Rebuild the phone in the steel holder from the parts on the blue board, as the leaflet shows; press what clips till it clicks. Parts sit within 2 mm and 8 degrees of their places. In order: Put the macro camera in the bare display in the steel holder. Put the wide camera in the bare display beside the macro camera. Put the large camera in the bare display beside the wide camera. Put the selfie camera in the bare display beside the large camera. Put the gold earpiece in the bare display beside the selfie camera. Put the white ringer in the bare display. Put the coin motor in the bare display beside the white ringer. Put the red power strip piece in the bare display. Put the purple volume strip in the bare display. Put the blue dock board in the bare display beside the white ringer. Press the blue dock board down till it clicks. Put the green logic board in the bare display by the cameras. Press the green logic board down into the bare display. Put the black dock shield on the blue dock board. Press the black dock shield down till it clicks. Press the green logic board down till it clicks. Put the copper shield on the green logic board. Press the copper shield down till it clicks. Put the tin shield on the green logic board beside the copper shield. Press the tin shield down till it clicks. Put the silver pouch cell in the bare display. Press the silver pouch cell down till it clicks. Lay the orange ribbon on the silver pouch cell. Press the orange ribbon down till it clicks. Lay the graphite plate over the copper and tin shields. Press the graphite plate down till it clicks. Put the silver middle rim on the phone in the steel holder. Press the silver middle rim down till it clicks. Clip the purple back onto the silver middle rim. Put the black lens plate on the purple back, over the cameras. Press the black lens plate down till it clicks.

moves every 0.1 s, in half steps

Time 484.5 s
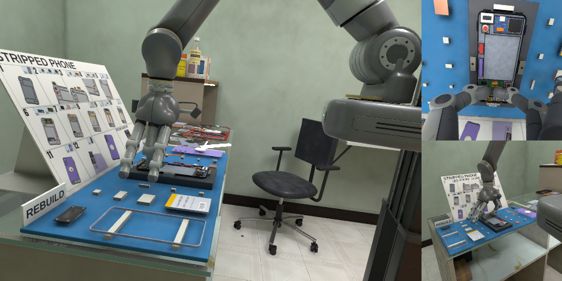C512 R470553407500600500492500400004t500485657i530625657m500512660r470625657e532407421

R502506506499508498500
R499506506500508500500
R498504501
R499504498
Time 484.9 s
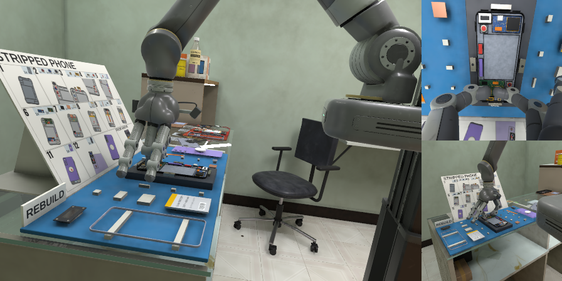C512 R470553408500600500487500401003t500486658i530625657m500512660r470625657e531407420

R499506498500498500500
R502506499500496500500t500496503
R502510499
R502514499
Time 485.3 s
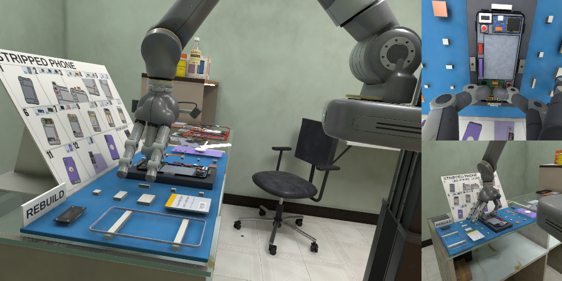C512 R470553408500600500489500401003t500486658i530625657m500512660r470625657e531407420

R502524499
R500532500
R502538499t500496503
R502544499t500498502i500497503m500500501r500497503
